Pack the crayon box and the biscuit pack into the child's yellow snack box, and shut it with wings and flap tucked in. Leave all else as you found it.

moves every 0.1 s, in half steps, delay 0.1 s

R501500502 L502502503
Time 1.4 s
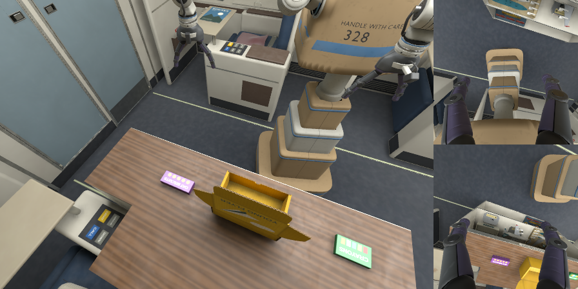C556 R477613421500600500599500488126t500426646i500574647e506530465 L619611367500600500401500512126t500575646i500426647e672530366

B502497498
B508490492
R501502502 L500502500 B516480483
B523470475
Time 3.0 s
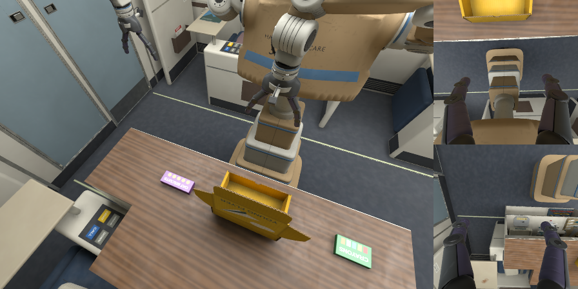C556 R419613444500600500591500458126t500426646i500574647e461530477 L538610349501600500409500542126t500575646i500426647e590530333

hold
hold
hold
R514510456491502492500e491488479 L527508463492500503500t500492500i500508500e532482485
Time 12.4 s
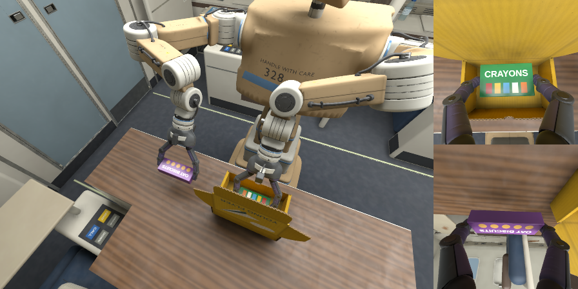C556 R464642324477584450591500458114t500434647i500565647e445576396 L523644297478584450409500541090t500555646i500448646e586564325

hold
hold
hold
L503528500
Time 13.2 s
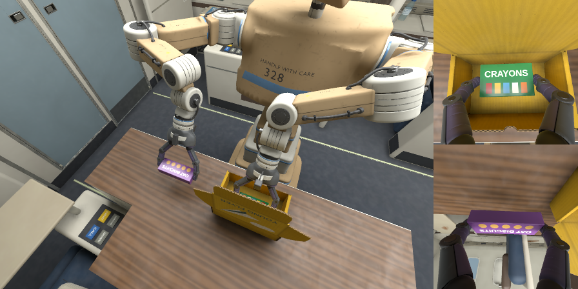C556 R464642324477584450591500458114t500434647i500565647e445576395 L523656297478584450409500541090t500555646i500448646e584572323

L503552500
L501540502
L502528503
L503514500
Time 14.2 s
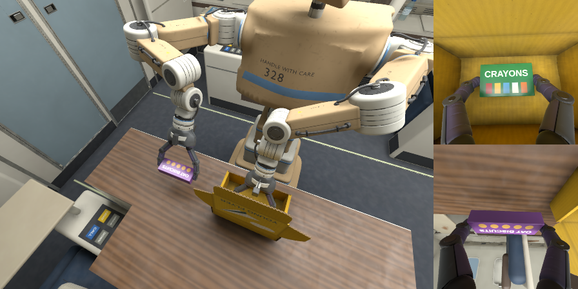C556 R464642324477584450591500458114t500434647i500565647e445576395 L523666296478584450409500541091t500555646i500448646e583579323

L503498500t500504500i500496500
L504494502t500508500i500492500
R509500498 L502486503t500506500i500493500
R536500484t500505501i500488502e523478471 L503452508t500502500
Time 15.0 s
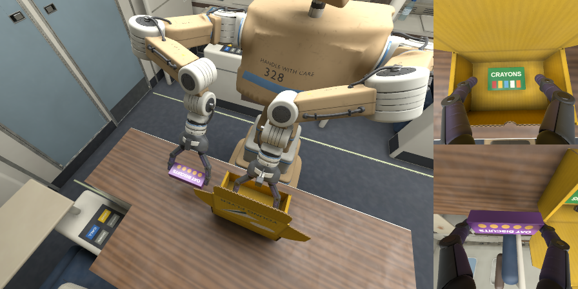C556 R478642317477584450591500458114t500433646i500564647e459565383 L524647298477584450409500541106t500561646i500439647e587565323

R582500466e577476449 L566452481e561444477
R581502464e580480453 L586472471e578454469
R581500464e578490459 L598482466e590468462
R584502465e579502461 L604486464e600478462
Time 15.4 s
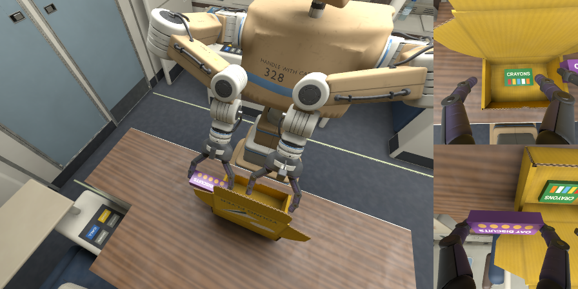C556 R492642310477584451591500458114t500433646i500564647e471562375 L536637295477584450409500541106t500561646i500439647e598556319

R578500467 L598488466
R546500481 L559492481
R515502496 L519498495
R500502503
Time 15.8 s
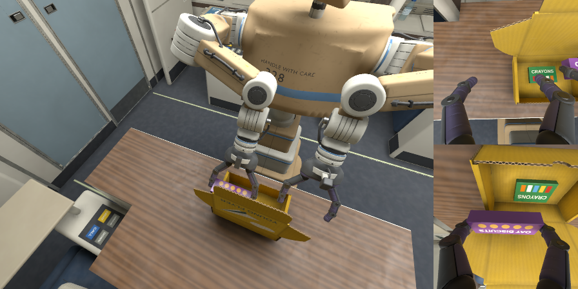C556 R508642304477584451591500458114t500433646i500564647e486563368 L555635288477584450409499541106t500561646i500439647e617553312

hold
hold
hold
R498500501
R497500502 L498500501
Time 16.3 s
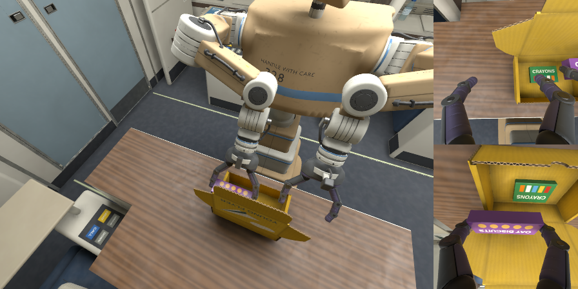C556 R508642304477584450591500458114t500433646i500564647e486563368 L555635288478584450409500541106t500561646i500439647e616553312

hold
hold
L500502503
hold
R518504494 L508494497509500505500t500488500i500512500
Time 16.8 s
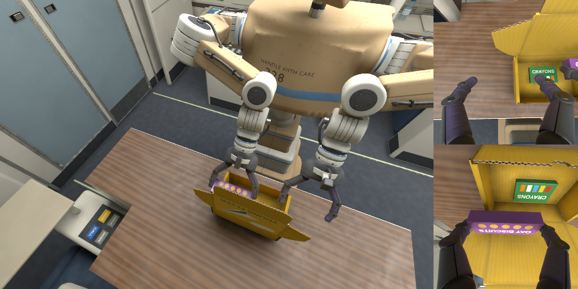C556 R507642304477584450591500458114t500433646i500564647e485563368 L555635288478584450409500541106t500561646i500439647e616553312

R549508482 L519480488525496516500
R566522474 L530472479537494524500t500489500i500512500
R556540477 L531468478542494528500t500495500i500512500
R534556486 L527468479541496526500t500497500i500512500
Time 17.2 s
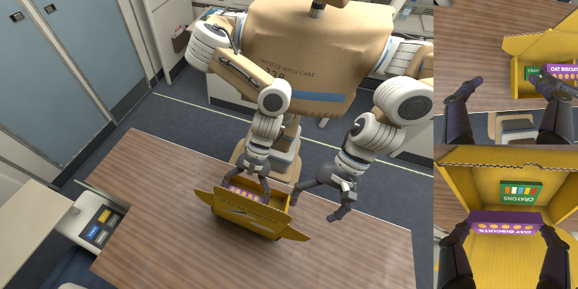C556 R517646299477584451591500458114t500433646i500564647e494565365 L559630285468589467409480536082t500549646i500451647e630555309

R518564494 L524468479541496526500t500496500i500512500
R507560499 L518470478541494526500t500494500i500512500
R504548502 L509472475541494526500t500492500i500505500
R501532504 L493474475541494526500t500492500i500505500
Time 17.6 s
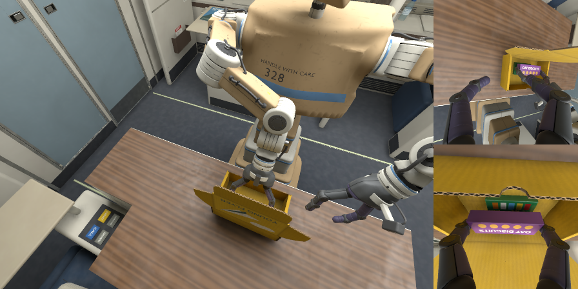C556 R521659298477584451591500458114t500433646i500564647e500576362 L563622280449586496415451520060t500543646i500466647e648562308

L479478476541494526500t500489500i500503500
L469478476541494526500t500498500i500507499
L464478477541494526500t500497500i500502500
L460480478538494526500t500498500i500503500
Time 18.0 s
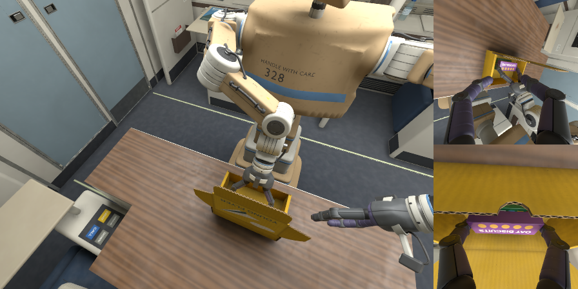C556 R521661298477584450591500458114t500433646i500564647e500577361 L558617275435575515425434501049t500536646i500470646e645566306

L460484481538492526500t500493499i500507499
L456488486533494522500t500499500i500501500
L455494495522496516500t500498500i500498500
L460498501512498509500
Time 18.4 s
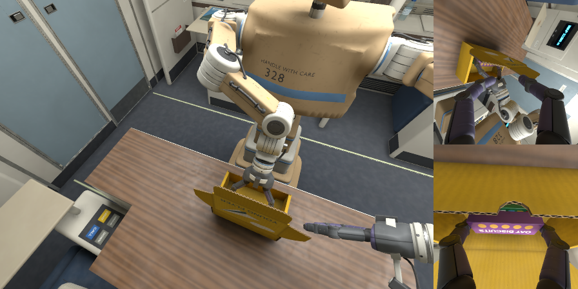C556 R521661298477584450591500458114t500433646i500564647e500577361 L547614272422555530438424478043t500532646i500473646e632573303

L480500503
Li500498500
hold
hold
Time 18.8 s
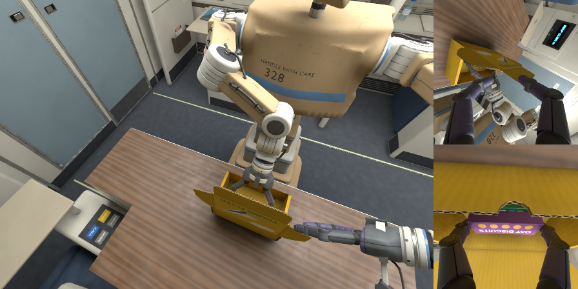C556 R521661298477584450591500458114t500433646i500564647e500577361 L545613272421554531439424477045t500531646i500470646e630574303

Rt500503501i500495501 L492502506
Rt500501500i500500501 L485502510
Rt500498500i500502500 L481504512
R501500504t500496500i500504500 L481504512
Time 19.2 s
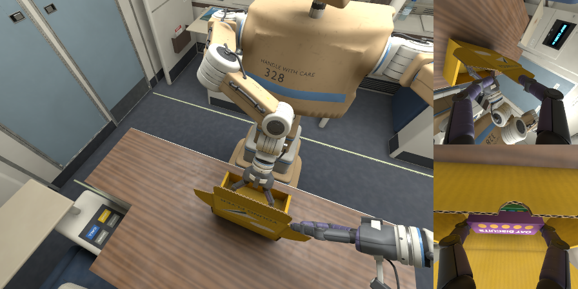C556 R521661298477584450591500458117t500432646i500566647e500577361 L542614273421554531439424477045t500531646i500469646e629574303

Rt500493500i500508500e507492499 L481502512
R503500508502500499500t500494500 L481502512502500499500
R510498525511500494500 L481504512
R516498540520502490500t500499500 L480504510
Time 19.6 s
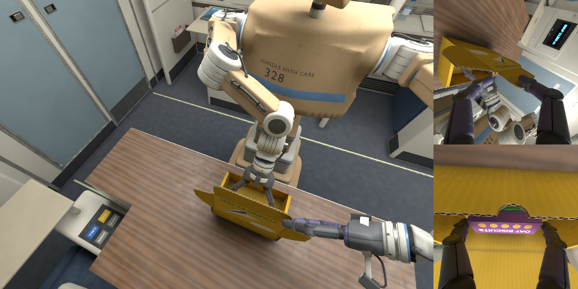C556 R522661299478585452591500458126t500425646i500574647e501576362 L538614274422554531439424477045t500531646i500469646e627575303

R514508537527502489500 L483504511
R510518525529500488500t500501500 L483504511
R506524511523498490500 L481504512
R501526504514500492500 L481504512
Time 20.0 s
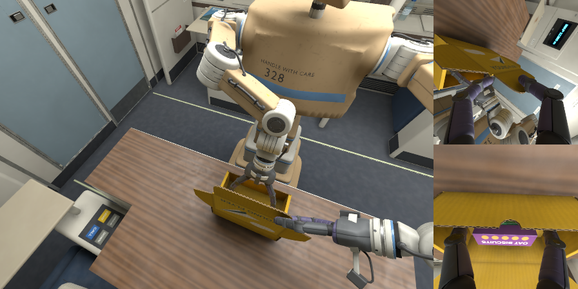C556 R524664306486594470591500458126t500426646i500574647e500577361 L534615276422554531439424476045t500531646i500469646e624575303

R500522503508500497500 L483504511
R498518501 L483502511
L489500509
Ri500499500
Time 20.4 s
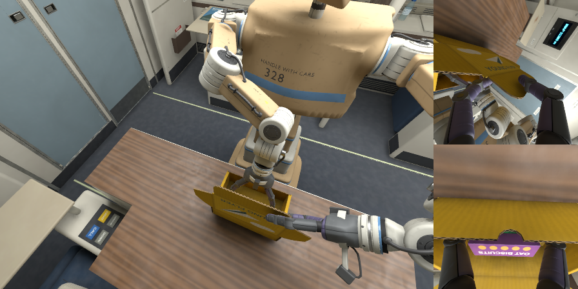C556 R525667306488596473591500458126t500425646i500575647e501579361 L531615278422554531439425477045t500531646i500469646e622576304

hold
hold
Ri500499500 L502506506473500514500
L503510510443500527500
L510506515428500534500
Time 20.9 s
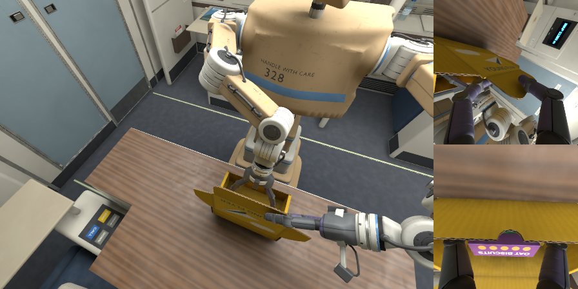C556 R525667306488596473591500458126t500425646i500575646e501579361 L530616278420553527441421482045t500531646i500469646e626578303

Ri500498500 L510502523424500536500e602542504
L511508524423500538500e590550514
L511512524420500540500t500501500e575560518
Ri500498501 L512518521417500540500
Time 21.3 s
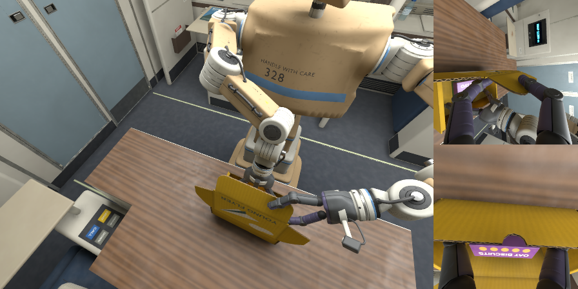C556 R525667306487596473591500458126t500425646i500574646e501579361 L532617282407536499466413536046t500531646i500469646e652591304

L510526520423500538500
L507534515433500532500
L504540512446500525500i500499501
L501546507468500515500
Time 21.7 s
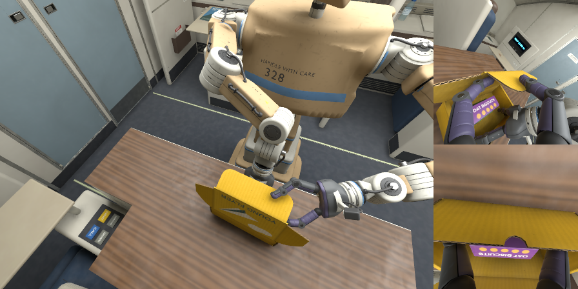C556 R525667306487596473591500458126t500425646i500574646e501579361 L534621285401511488483433572044t500533646i500472646e657602307

Ri500498502 L500546503492500503500t500498500i500495502
L497538502505500496500t500497500i500495501
L496530501509502495500t500496500i500495501
Lt500495500
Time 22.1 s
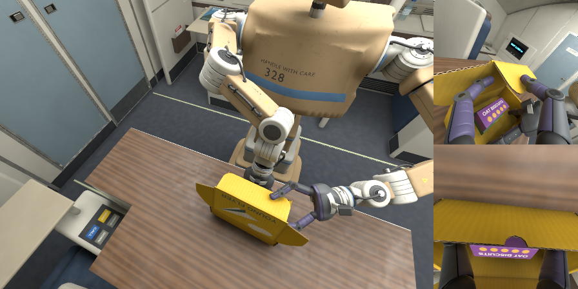C556 R525667306488596473591500458126t500425646i500574647e501579361 L534628285401504486486441579048t500534646i500470647e656609309

L498506504500500497500
L499488506493500501500t500495499i500497500
Ri500498500 L498472504491502502500
L497464500509502495500t500496499
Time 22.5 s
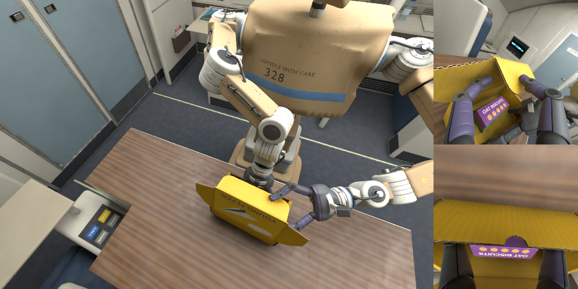C556 R525667306488596473591500458126t500425646i500574647e501579361 L534627285401504486486441580047t500532647i500468647e656609309

L498462497532500485500
R498506504 L495464494556500474500
R498498504 L497470490565500467500i500502500
R498462504 L517478486543500474500t500499500
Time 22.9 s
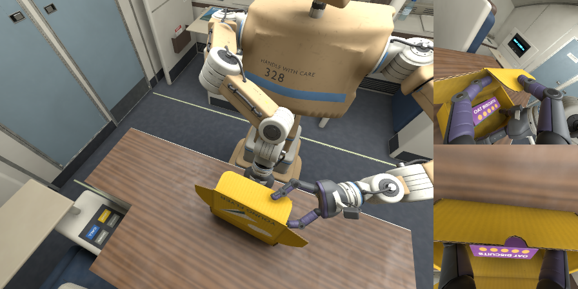C556 R525667306488596473591500458126t500425646i500574646e501579361 L534620284402516489481427566046t500529646i500467647e656601307

R498422504496500501500 L540488486513500485500t500502500
R500400500488500504500i500501500e494426515 L553490486498502491500t500503500
R492398496482500509500e499418521 L553492486497502492500
R462418507483500508500e471430525 L553494486497502492500e533476512
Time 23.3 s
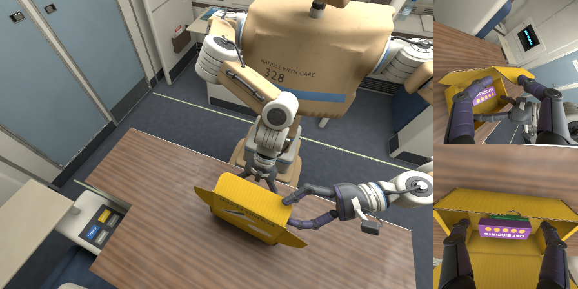C556 R524650305485594468591500458126t500426646i500573647e499565364 L542616280405531493470420552046t500531646i500469647e662591308

R438438518487500505500e447442529 L549494487497500492500
R455470517492500503500e463464521 L525494493
R483492508 L507500499
L503502500
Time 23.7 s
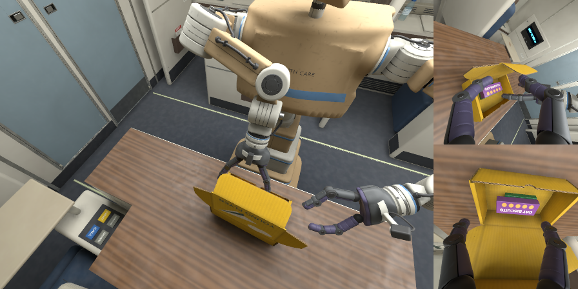C556 R516639307482590460591500458126t500426646i500574647e492557368 L550615278406535492467422553046t500531646i500469647e666588309

hold
R495500507t500505500i500494500 L500502500498502497500t500506500i500494499
R465492517496496495500t500512500i500488500 L503506488491504489500
R434482529491492492500 L505510473487504480500i500495500
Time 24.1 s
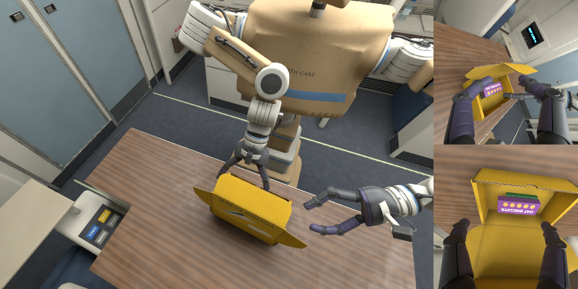C556 R514638308482590460591500459125t500428646i500570647e487556370 L551616277407536493466423555051t500534646i500467647e665587309

R415476534489490489500t500510499i500490499 L505512468483506475500
R415474531489490489500t500507499i500490499 L508512465483506472500
R422470521487488487500t500506500i500489500 L510512464482506471500
R429468513485486487500t500505500i500488500 L508512468482506474500
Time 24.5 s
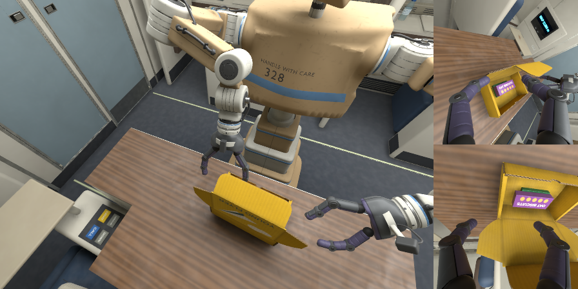C556 R499634313491587452593490465101t500441646i500558647e468555380 L553618270413549492457435563058t500537646i500463647e661582307

R429466507483486485500t500506500i500488500e416514584 L503514475483504475500
R430466504483486485500t500507500i500488500e427518585 L496516482484504477500
R434470501483486485500t500508500i500489500 L488518491486504478500
R441476493482484484500t500508500i500495500 L483520501488504481500
